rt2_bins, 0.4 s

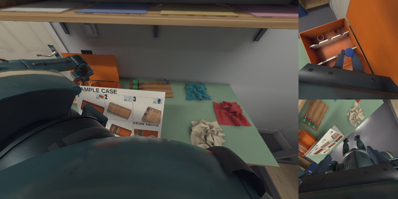R 287 24 602, 0 0 -100, 0 -100 0, 110. L 284 730 124, 6 54 -84, 99 -13 -1, 23. Base. Head 35 50. Camera 92 44 573, 53 37 -77, 58 -82 0

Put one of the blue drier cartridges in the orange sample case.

0 128 128 128 128 128 128 0 109 162 124 126 127 177 216 128 128 128 128 128
